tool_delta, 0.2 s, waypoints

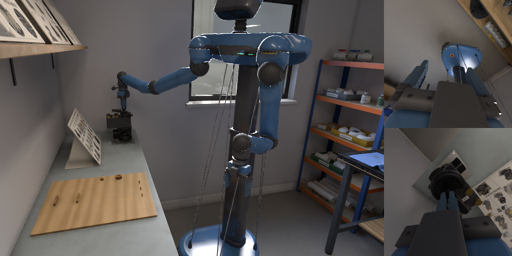R -491 426 1820, 0 100 1, -24 1 -97, 8. L 226 587 992, 0 100 0, -74 0 68, 94. Base. Camera 1541, 1 30 95, 100 -4 0

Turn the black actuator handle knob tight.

R500501497500500512501 L501501500500500500500 B500499500
